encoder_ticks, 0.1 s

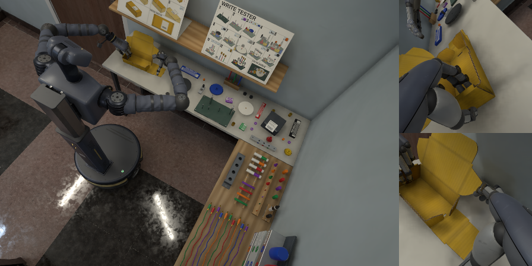R joints 84 59 -92 101 100 -42 16, 544 -171 904, -19 38 -91, 89 46 0, 96, tips 15 -37 106, 21 129 107, 4 130 108, -12 131 105, -30 124 85. L joints 74 44 -87 93 107 -45 -53, 547 92 839, 15 -13 -98, -6 99 -14, 30, tips 15 -24 124, 24 -69 125, 6 -70 125, -10 -41 67, -22 -39 60. Torso joints 630. Base. Camera -424 -790 2324, 42 9 -90, 44 -89 12
3000,2720,1005,3201,3187,1573,2234,96,15,-37,106,21,129,107,4,130,108,-12,131,105,-30,124,85,2890,2548,1059,3102,3266,1540,1440,30,15,-24,124,24,-69,125,6,-70,125,-10,-41,67,-22,-39,60,630,0,0,2048

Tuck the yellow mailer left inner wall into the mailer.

2962,2720,1001,3199,3168,1649,2313,96,15,-37,106,21,129,107,4,130,107,-12,130,105,-30,125,84,2892,2538,1045,3096,3240,1542,1461,23,16,-27,123,23,-69,125,6,-68,124,-10,-41,65,-21,-39,60,630,0,0,2048
